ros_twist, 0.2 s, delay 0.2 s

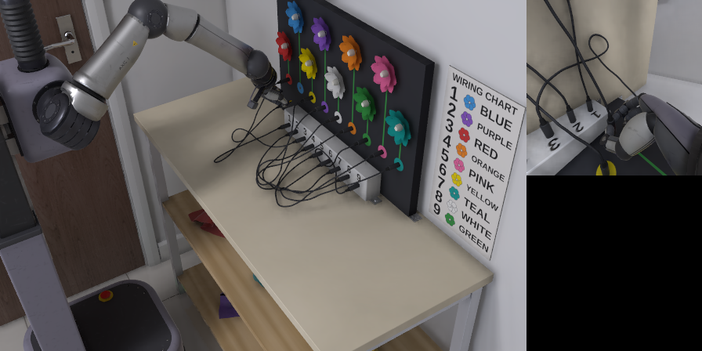R 634 -102 106, 63 -29 -72, 0 93 -37, 3, tips 15 27 90, 15 48 91, 6 38 53, -8 37 47. Base. Camera -100 -1367 1013, 36 70 -62, 87 -50 -6

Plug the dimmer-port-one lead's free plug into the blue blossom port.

twist: {linear: {x: 0.052, y: 0.032, z: 0.016}, angular: {x: 0.00, y: 0.00, z: 0.00}}
gripper: {position: 0.000}
thumb: {thumb_x: 0.000, thumb_y: 0.000, thumb_z: 0.000}
index: {index_x: 0.000, index_y: 0.000, index_z: 0.000}
middle: {middle_x: 0.000, middle_y: 0.000, middle_z: 0.000}
ring: {ring_x: 0.000, ring_y: 0.000, ring_z: 0.000}
cmd_vel: {linear: {x: 0.000, y: 0.000}, angular: {z: 0.00}}
